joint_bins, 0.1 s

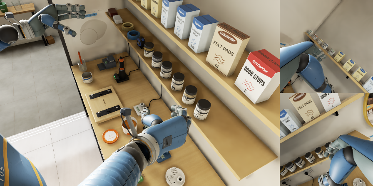R joints 144 21 24 121 -3 27 39, 724 -42 1491, 28 80 -53, 93 -36 -6, 83, tips 27 20 198, 41 128 199, 11 129 199, -18 65 105. L joints 139 120 63 141 34 43 -61, 565 554 1634, 87 -46 -18, -49 -85 -22, 154, tips 26 17 196, 37 -167 199, 7 -168 200, -22 -169 194. Torso joints 600. Camera 454 -408 2079, 30 62 -73, 90 -43 0

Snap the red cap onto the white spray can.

126 113 129 129 140 136 131 145 128 128 128 128 128 128 128 128 128 128 128 128 128 128 128 128 128 128 128 255 128 128 128 128 128 128 128 128 128 128 128 128 128
